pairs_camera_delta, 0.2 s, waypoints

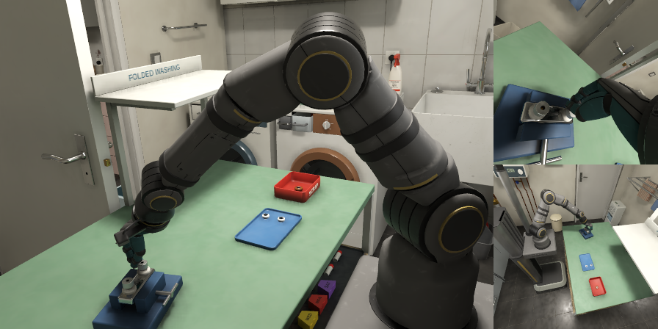R -202 186 741, 5 93 36, -68 -23 69, 0, tips 23 43 99, 19 47 105, 5 50 105. Base. Camera 512, -6 -93 -36

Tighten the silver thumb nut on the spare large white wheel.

position x=+3 y=-3 z=-1 rotation rx=+0.0 ry=+0.1 rz=-0.4 thumb thumb_x=-7 thumb_y=+10 thumb_z=-5 index index_x=-2 index_y=-11 index_z=-4 middle middle_x=+0 middle_y=-13 middle_z=-6 | base forward=+0 left=+0 turn_left=+0.0
